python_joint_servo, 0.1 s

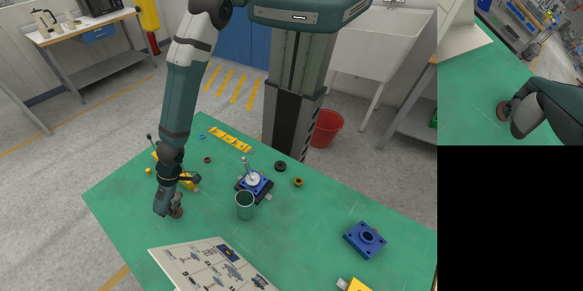R joints -3 96 53 6 0, 677 42 15, -20 -1 -98, 98 5 -20, 0, tips 21 44 80, 17 48 125, 6 43 74. Torso joints 937. Base. Camera 751 415 645, -43 -54 -72, -70 70 -11
arm.servo_j([-0.044, 1.680, 0.918, 0.100, -0.004])
arm.gripper.move(0.000)
arm.move_thumb(0.021, 0.044, 0.080)
arm.move_index(0.017, 0.048, 0.125)
arm.move_middle(0.006, 0.043, 0.074)
torso.move(0.937)
base.move(0.000, 0.000, 0.000)

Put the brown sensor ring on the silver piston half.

arm.servo_j([-0.085, 1.686, 0.903, 0.109, 0.003])
